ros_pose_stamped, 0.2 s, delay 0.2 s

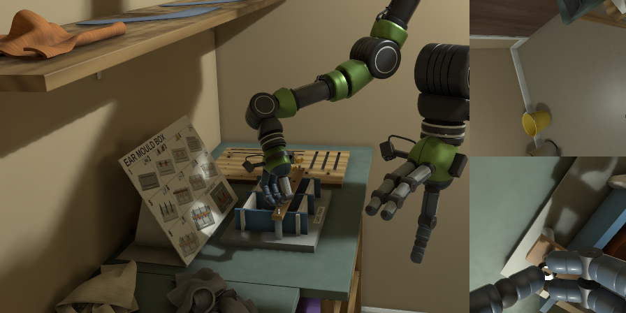R 609 -118 112, 0 0 -100, 9 -100 0, 1, tips 0 -11 130, 12 8 131, -12 7 131. L 684 498 325, 66 30 -69, -63 -29 -72, 126, tips 0 75 145, 12 -74 147, -12 -74 147. Base. Camera 1128 1125 690, -30 -90 -31, -94 33 -5
right_pose: {position: {x: 0.6090, y: -0.1184, z: 0.1122}, orientation: {x: 0.999, y: 0.044, z: 0.000, w: 0.001}}
right_gripper: {position: 0.0010}
right_thumb: {thumb_x: 0.0000, thumb_y: -0.0108, thumb_z: 0.1298}
right_index: {index_x: 0.0115, index_y: 0.0079, index_z: 0.1311}
right_middle: {middle_x: -0.0115, middle_y: 0.0068, middle_z: 0.1309}
left_pose: {position: {x: 0.6836, y: 0.4978, z: 0.3246}, orientation: {x: -0.775, y: 0.495, z: -0.212, w: 0.331}}
left_gripper: {position: 0.1261}
left_thumb: {thumb_x: 0.0000, thumb_y: 0.0752, thumb_z: 0.1454}
left_index: {index_x: 0.0115, index_y: -0.0741, index_z: 0.1465}
left_middle: {middle_x: -0.0115, middle_y: -0.0741, middle_z: 0.1465}
base: {forward: 0.0000, left: 0.0000, turn_left: 0.000}

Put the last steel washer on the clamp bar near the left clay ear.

right_pose: {position: {x: 0.6079, y: -0.1203, z: 0.1038}, orientation: {x: 0.999, y: 0.048, z: -0.001, w: 0.001}}
right_gripper: {position: 0.0000}
right_thumb: {thumb_x: 0.0000, thumb_y: -0.0063, thumb_z: 0.1274}
right_index: {index_x: 0.0115, index_y: 0.0052, index_z: 0.1295}
right_middle: {middle_x: -0.0115, middle_y: 0.0037, middle_z: 0.1293}
left_pose: {position: {x: 0.6838, y: 0.4979, z: 0.3244}, orientation: {x: -0.775, y: 0.495, z: -0.212, w: 0.331}}
base: {forward: 0.0000, left: 0.0001, turn_left: 0.000}
